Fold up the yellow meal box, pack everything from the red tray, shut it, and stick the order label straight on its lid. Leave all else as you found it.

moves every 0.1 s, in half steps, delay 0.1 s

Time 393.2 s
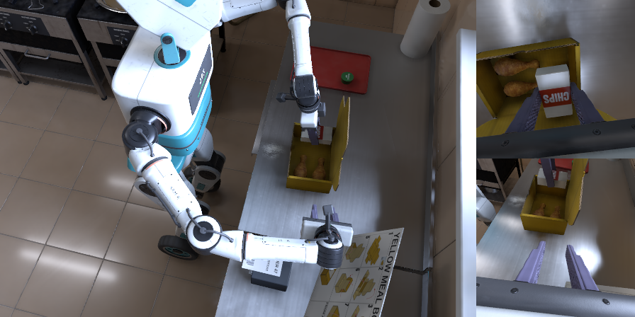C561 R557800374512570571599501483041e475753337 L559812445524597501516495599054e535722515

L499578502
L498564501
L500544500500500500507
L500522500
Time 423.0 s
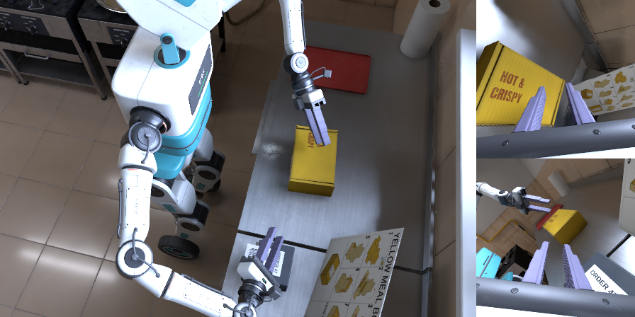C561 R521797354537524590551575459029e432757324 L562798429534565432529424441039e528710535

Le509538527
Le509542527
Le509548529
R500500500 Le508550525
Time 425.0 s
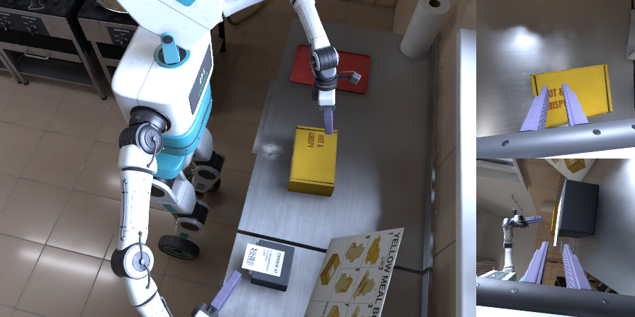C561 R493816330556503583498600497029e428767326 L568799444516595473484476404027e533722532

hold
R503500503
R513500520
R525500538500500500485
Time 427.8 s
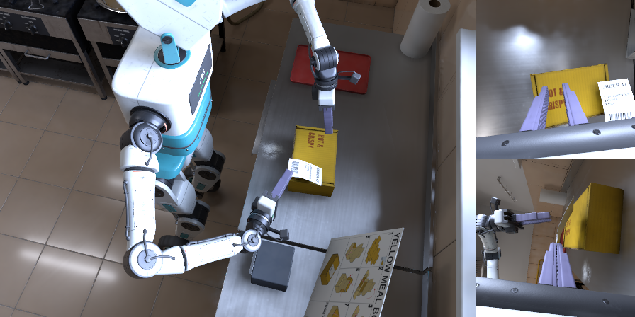C561 R538801411549509587497600491000e442768327 L568799444516595473484476404027e533722532

R537504555498500501500
R512502518
hold
R501502498
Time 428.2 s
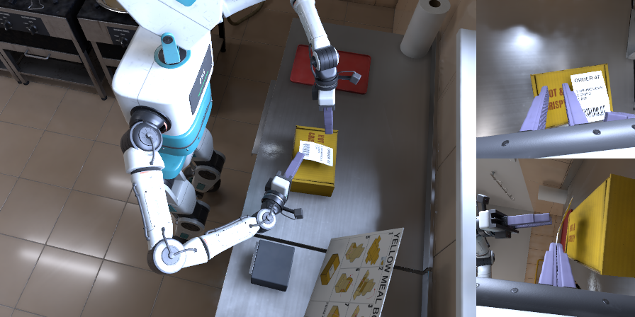C561 R544801421548510587497599490000e449770329 L568799444516595473484475404027e533722532

R502506499 L501502496504500499500
R500524500498502499500 L509514467524498496500
R496544501494502500500 L511526433541498492500
R496550499482502504500 L502536405535500495500e493510331
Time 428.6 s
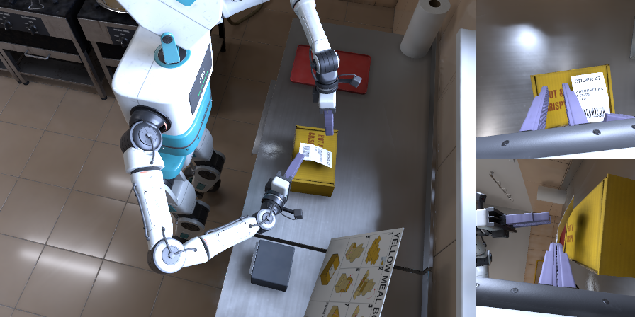C561 R544803421549511587497599489000e448771330 L569800441517596480484483403027e534721524

R498542501474500506500 L494540405518500496500e484524364
R501520504481500503500 L493542440
L496544474502502499500
R500502500498500501500 L500542492505502497500
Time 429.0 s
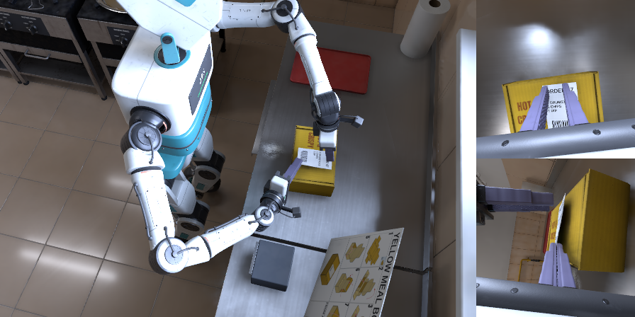C561 R544812422549524584494597475000e451768329 L569810423520598497484501401027e532727494

R500500500498500499510 L499534496507500498500
R498500499500500500509 L501520498
hold
hold
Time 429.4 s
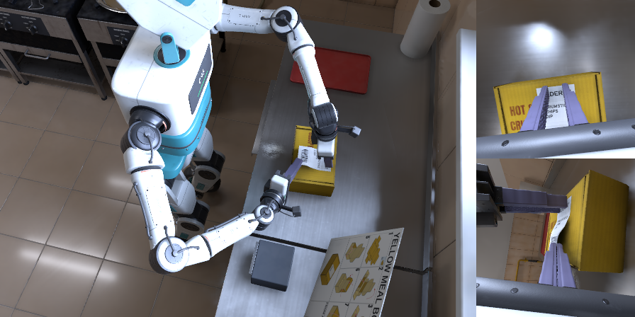C561 R544812421549525583494596474000e451768329 L569814422521598501484504401027e532729491

hold
hold
R499500498
R491496485 L500514500
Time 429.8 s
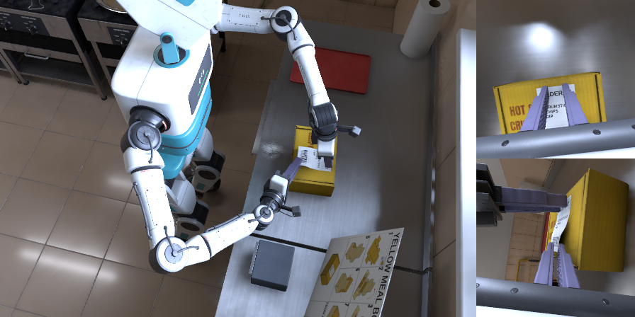C561 R544812422549525583494597474008e451768329 L569815422521598500484504401027e532729491

R487492472500500500505 L500516500500500500500
R482488464 L500518500491500502500
R481484464500500500508 L500514500485500502500
R479476461 L500498500489500503500
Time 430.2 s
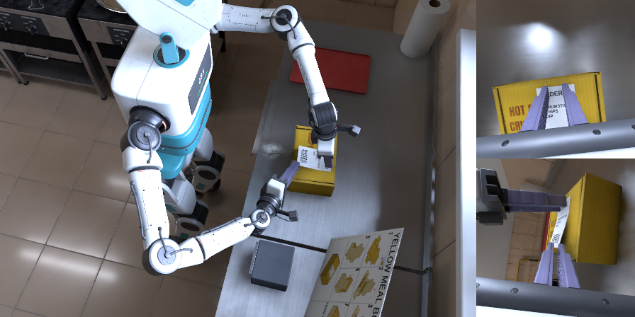C561 R540810416549525583494596474008e446765327 L569815422520598497484501401027e533729493

R478470457502500501519 L496484501
R475466454 L465482505
R472466456506498500520 L437494510
R472468456511498497500 L454518511
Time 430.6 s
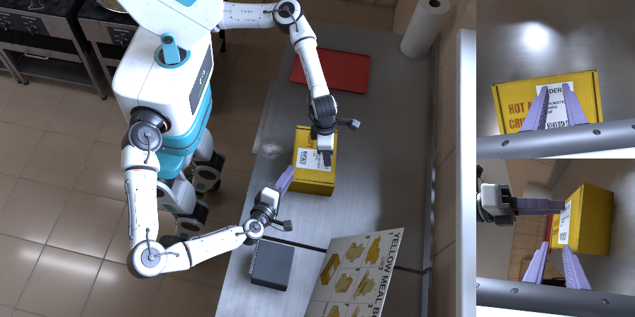C561 R535803406549524584494597476039e435759324 L564812423519598492484496401027e533725499

R475472454513500497522 L484532504502500501500
R475472454515500498500 L498524499511500499500
R476474457515500498500 L499512498517500498500
R487486472509500498500 L498496499513500499500
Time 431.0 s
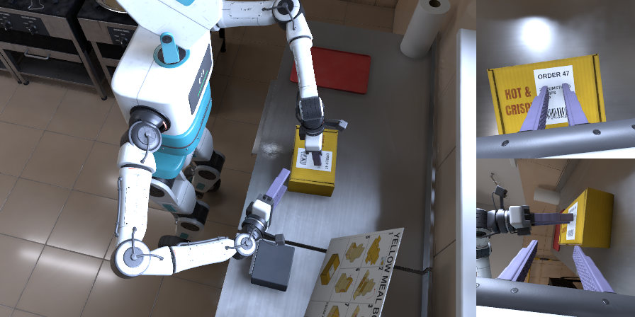C561 R529797397549516585496599484070e429756324 L560815424521598496484499401027e533726497

L492482500
R502500501 L465482505e494474507
L439496511e495472511
L454518509e499492504
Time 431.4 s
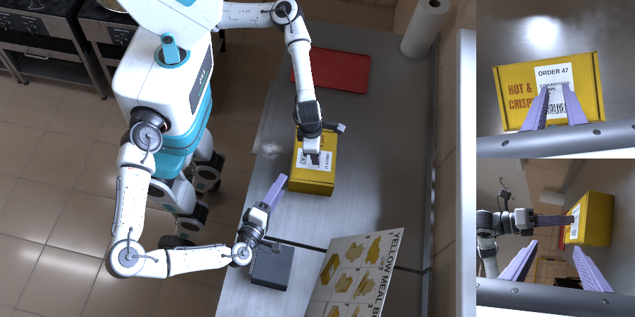C561 R528795393550512586496599488070e427756324 L554812425521598501484504401027e531722495

L485532502498500501500e504510501
L498524499491500504500
L500512500484500504500
L500494500489500503500
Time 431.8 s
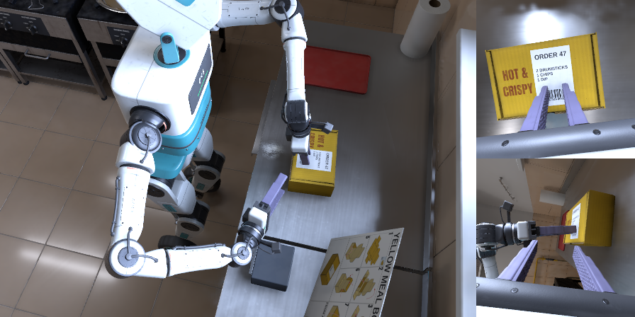C561 R527795393550512586497599488070e427756324 L550815425521598496484499401027e533722499

L501472504498500501504
L507442522504500499500
L511426546508500500524
L519440569
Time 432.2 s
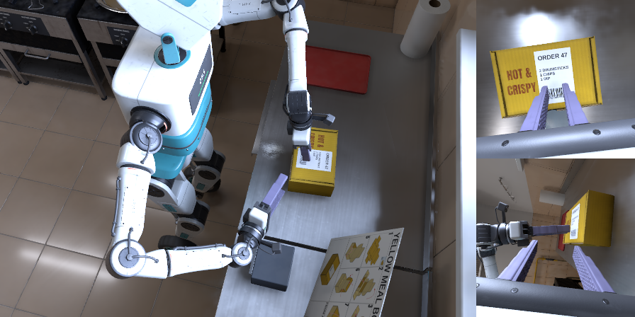C561 R528795393550512586496599488070e427756324 L551809428520598494484497401027e532719503

L525462585502500501530
L528472590e494480585
L530472591502500501520
L528472590
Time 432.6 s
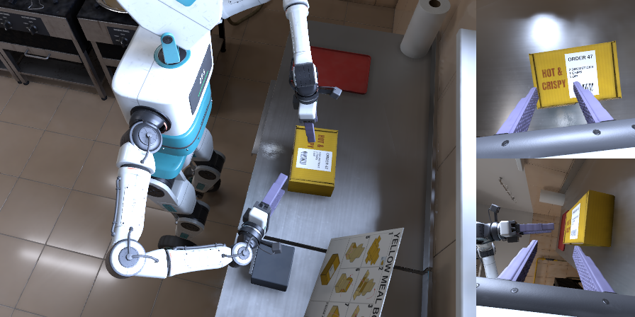C561 R528795393550512586496599488070e427756324 L556798445520598496484499401070e531713520

L526476583
L515486552
L504496516
hold
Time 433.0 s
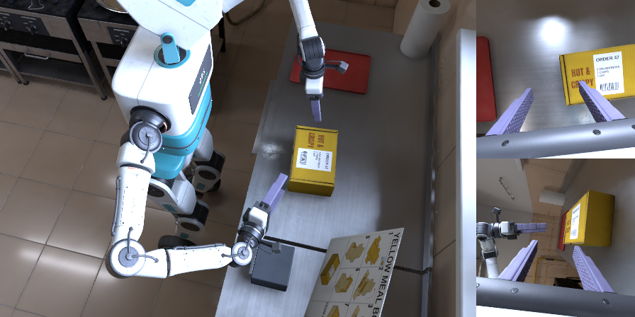C561 R528795394550512586496599488070e427756324 L561793462520598496483499401090e529712535

hold
hold
hold
hold
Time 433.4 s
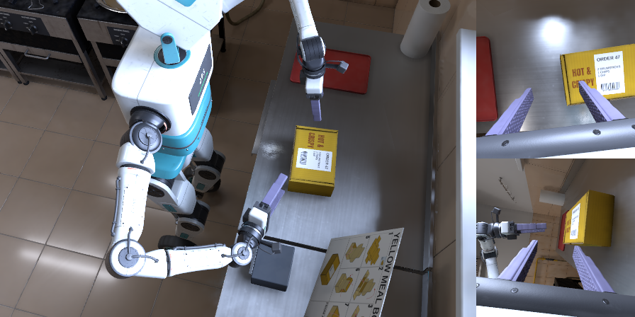C561 R528795393550512586496599488070e427756324 L561793462520598497484500401090e529712535

hold
hold
hold
hold
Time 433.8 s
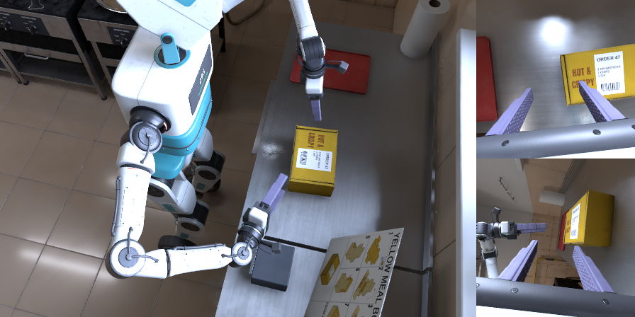C561 R528795393550512586496599488070e427756324 L561793462520598497484500401090e529712535

hold
hold
hold
hold
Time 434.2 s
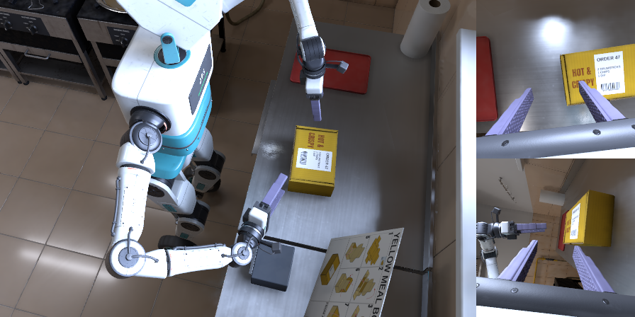C561 R528795393550512586496599488070e427756324 L561793462520598497484500401090e529712535

done
